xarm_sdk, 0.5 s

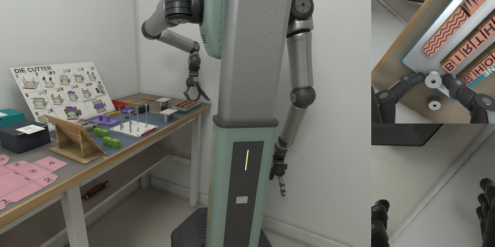R 150 -334 433, 1 -5 -100, 99 11 0, 126, tips 0 -75 145, 23 74 147, 0 74 147, -23 74 147. L 492 108 859, -1 1 -100, -4 100 1, 23, tips 0 22 145, 23 -97 134, 0 -19 146, -23 -94 136. Base. Camera -908 322 1207, 93 -11 -34, -11 -99 2
right.set_servo_cartesian([150.3, -333.6, 433.5, 180.0, 3.0, 96.1])
right.set_gripper_position(850)
right.move_thumb(0.0, -75.4, 145.1)
right.move_index(23.0, 73.7, 146.7)
right.move_middle(0.0, 73.7, 146.7)
right.move_ring(-23.0, 73.7, 146.7)
left.set_servo_cartesian([492.1, 108.0, 859.1, 179.3, -0.4, -177.7])
left.set_gripper_position(158)
left.move_thumb(0.0, 21.9, 144.5)
left.move_index(23.0, -97.4, 133.7)
left.move_middle(0.0, -19.2, 146.2)
left.move_ring(-23.0, -94.0, 136.3)
base.move(0.0, 0.0, 0.0)

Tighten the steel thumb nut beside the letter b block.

right.set_servo_cartesian([150.4, -333.5, 433.5, 180.0, 3.0, 96.1])
right.move_thumb(0.0, -75.3, 145.1)
right.move_index(23.0, 73.6, 146.8)
right.move_middle(0.0, 73.6, 146.8)
right.move_ring(-23.0, 73.6, 146.8)
left.set_servo_cartesian([492.6, 108.2, 859.4, 179.9, -1.0, -228.1])
left.set_gripper_position(21)
left.move_thumb(0.0, 6.6, 139.8)
left.move_index(23.0, -92.5, 137.0)
left.move_middle(0.0, 1.4, 138.8)
left.move_ring(-23.0, -92.6, 137.0)
base.move(-0.1, 0.0, 0.0)
